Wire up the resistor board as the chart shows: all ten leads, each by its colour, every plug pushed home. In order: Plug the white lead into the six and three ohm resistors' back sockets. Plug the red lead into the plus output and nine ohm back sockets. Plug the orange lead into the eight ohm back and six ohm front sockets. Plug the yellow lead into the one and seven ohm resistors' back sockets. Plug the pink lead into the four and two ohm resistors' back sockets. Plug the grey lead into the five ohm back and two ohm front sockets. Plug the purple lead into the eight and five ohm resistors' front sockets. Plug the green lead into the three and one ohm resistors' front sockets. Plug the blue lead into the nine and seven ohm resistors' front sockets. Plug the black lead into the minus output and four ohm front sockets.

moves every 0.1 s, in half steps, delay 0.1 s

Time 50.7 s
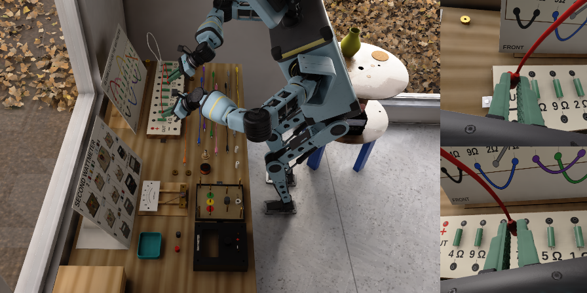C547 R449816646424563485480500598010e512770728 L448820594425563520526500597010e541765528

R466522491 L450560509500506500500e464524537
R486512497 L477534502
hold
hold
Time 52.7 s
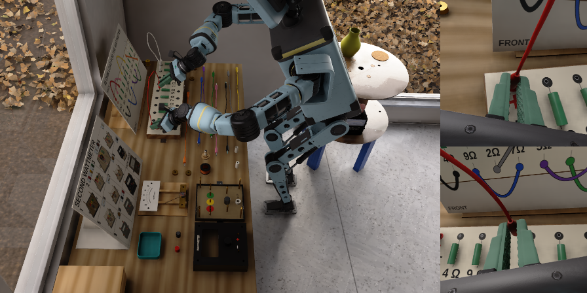C547 R441821644423562485480500598010e511773723 L436840596426562525532500595010e532776537

hold
L500526500
L500518500
L500508500e491484505
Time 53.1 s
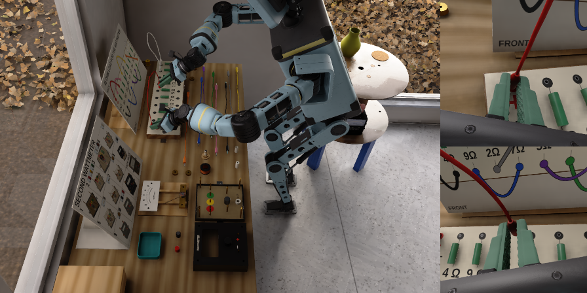C547 R441821644423562485480500598010e511773723 L436840596425561525532500595010e533777537

L500500500
L500498500
hold
hold
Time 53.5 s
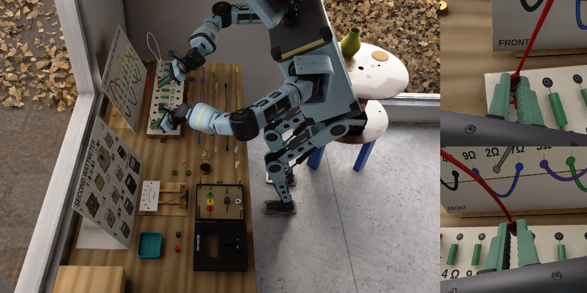C547 R441821644424563485480500598010e511774723 L436840596426563525532500595010e532774537

hold
L500498500500500500514
hold
hold
hold
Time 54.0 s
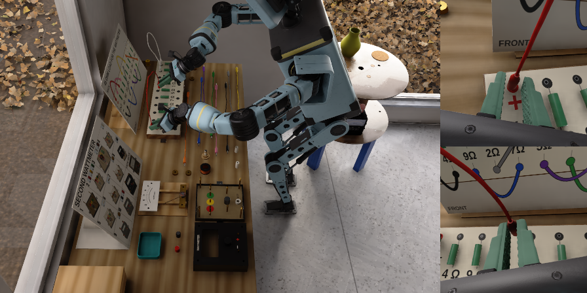C547 R441821644424563485480500598010e511774723 L436840596426563525532500595024e532774537

L504498499
R501494499 L521482493
R501486496500498500500 L541464485
R502482487 L564448474500498500500
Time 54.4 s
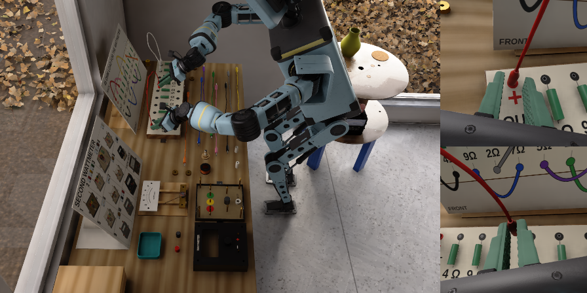C547 R441820644424563484480500598010e511773723 L439837595426563525532500595024e533774535

R503486477500496500500 L580440468500496500500e563466442
R504496466499494501500 L584438463500494500500
R504506460499494501500e501500472 L584440461500494500500
R504518452499492501500 L584440458500492500500
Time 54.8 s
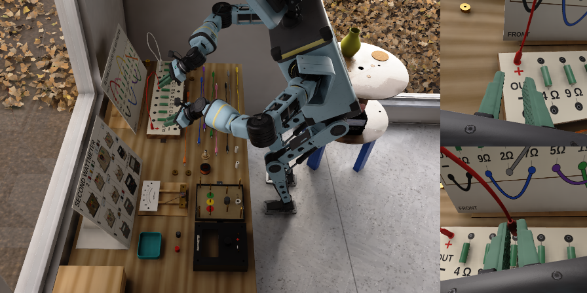C547 R441819638424562482477500597010e511772720 L456824588425563522528500596024e546768524

R500528445500490500500 L584440455500492500500
R491546442500490500500 L584444455500490497500
R481554443499490501500 L580448456500490497500
R475556460 L556464471500494500500
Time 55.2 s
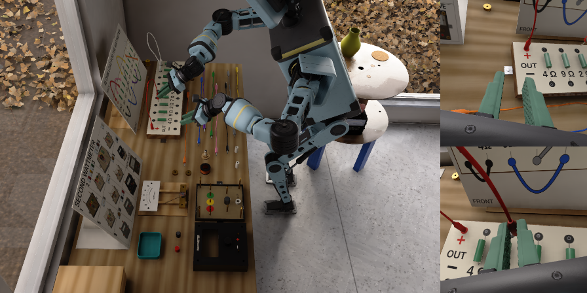C547 R440826626425562476470500595010e512776710 L474811578424563517522500598024e565764514

R475546480500496500500 L529482484500496500500
R483526494 L509494495
R492510500
hold
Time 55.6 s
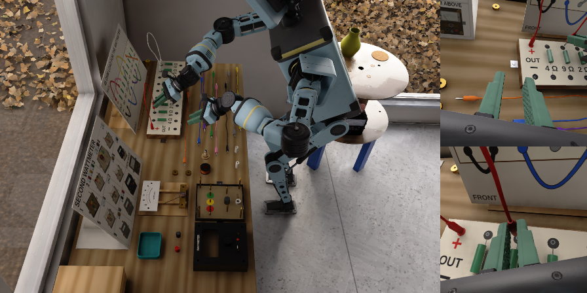C547 R436834622426562474467501595010e514782702 L479808575424563515519500598024e574765511

hold
hold
R500506500
R501512499
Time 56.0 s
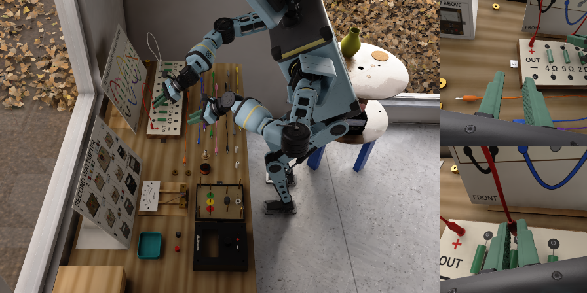C547 R436834622426562474467501595010e514782702 L479808575424563515519500598024e574765511

R503518497
R501520499
R500522500
R500522500
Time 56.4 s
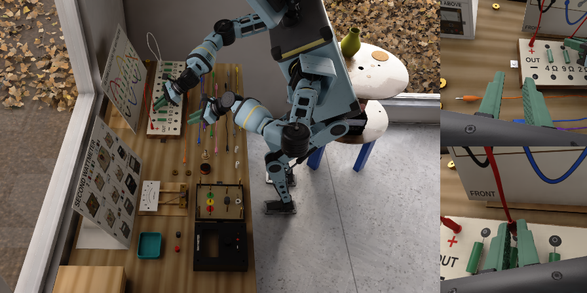C547 R436838622426562474468501595010e515784701 L479808575424563515519500598024e574765511

R500526500500500500500
R500526500
R500532500
R500534500
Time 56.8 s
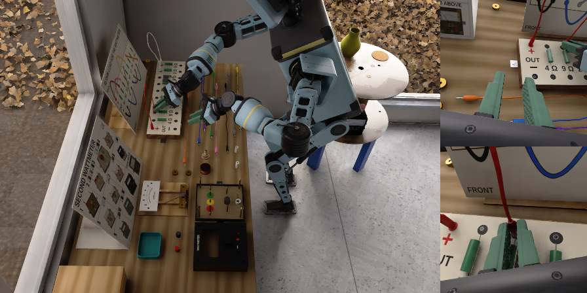C547 R436841622425561474467500595010e515786700 L480808575424563515519500598024e574765511

R500532500
hold
R500526500
R500518500e500494494
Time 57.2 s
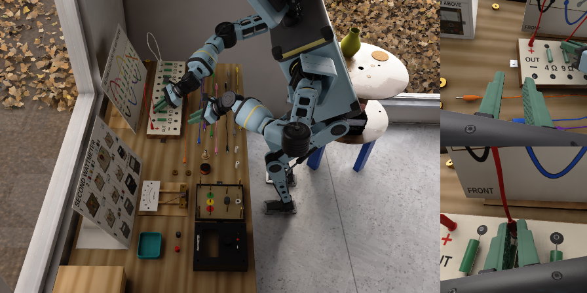C547 R436841622424559474468500595010e516787700 L480808575424563515519500598024e574765511

R500508500
R500500500
R500498500
hold
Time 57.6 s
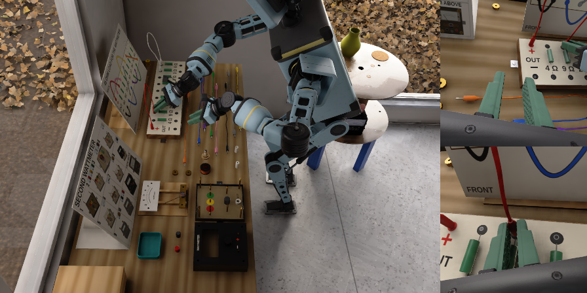C547 R436841622425561474468500595010e515785700 L479808575424563515519500598024e574765511

hold
hold
hold
hold
R501498501500500500510
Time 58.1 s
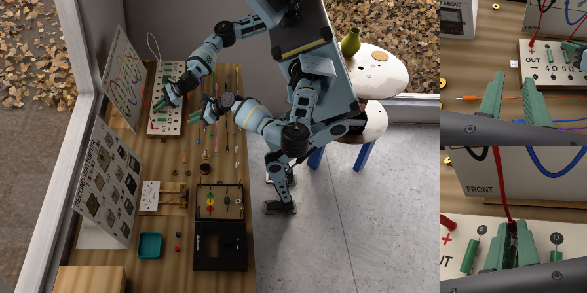C547 R436841622426562474468501595010e515785700 L479808575424563515519500598024e574765511

R501498501500500500509
hold
hold
hold
Re504522501
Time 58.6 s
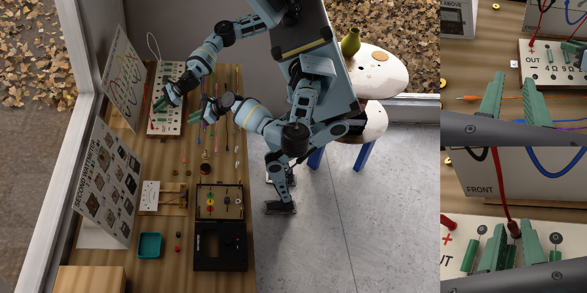C547 R436840622426562474468501595019e515785700 L479808575424563515519500598024e574764511

Re508538503
R500502500e511542503
Re511538500
R499500501e514538497
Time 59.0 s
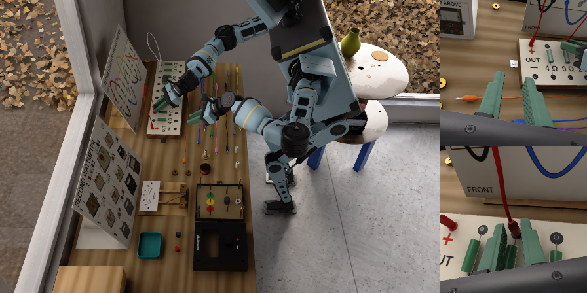C547 R436840622426562474467501595019e516791700 L479808575424563515519500598024e574765511

Re516536496
Re517536495
R501500501e516532496
R518486516e501516530 L500494497
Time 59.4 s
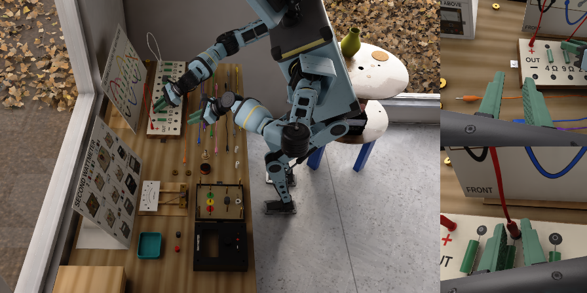C547 R436840622426562474467501595019e520799700 L479808575424563515519500598024e574765511

R537472536e487502568 L499488496499502499500
R551464568504498499500 L496492490496504496500
R559466593510494493500 L495500483490508493500
R559474610519488488500 L492514477485514487500
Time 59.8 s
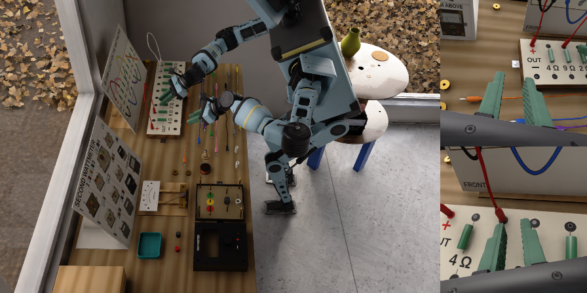C547 R445834632427563475466499594019e519801712 L479807573425565515521502598024e575764511

R556482613527482482500 L491526476478520480500
R553492601536476477500e497480561 L493536479468526472500e463482511
R549498586543472473500e492446558 L493540481461530468500
R543504565546470470500 L493538484458534465500
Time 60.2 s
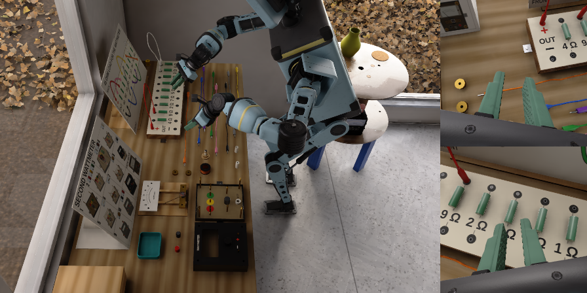C547 R457831654440578480452485586019e519798734 L477812569439579512538516591024e571762512

R534502550546472470500 L496538487460534464500
R535510530546472467500 L497538489460534464500
R529508519546470470500 L497536489458534465500
R527508510546470470500 L497534491458534465500
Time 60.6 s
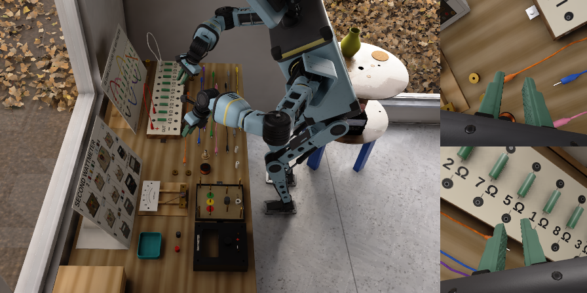C547 R464832663462592498430473566019e515786736 L476821566463593498565527571024e557758517

R524508505546472470500 L499532493458534465500
R523510498544472471500 L499532493458534465500
R521510491544470471500 L499532493458534465500e432490557
R520512486546470473500 L497532494460532467500e435492560
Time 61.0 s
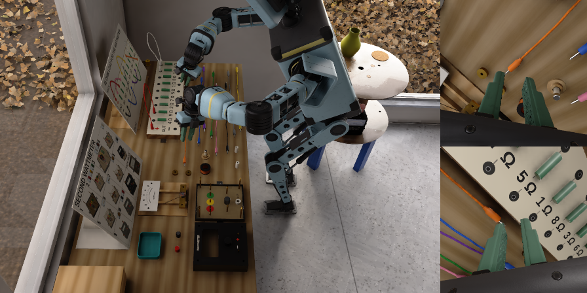C547 R469833664481595523412473539019e512780723 L476828564484595474587526542024e543756527

R519514482546472473500 L497532494460532467500e438498562
R516518479544472471500 L497536494458534465500
R513524479543472473500 L497540491460532467500
R509530483534476478500 L496542490469526474500
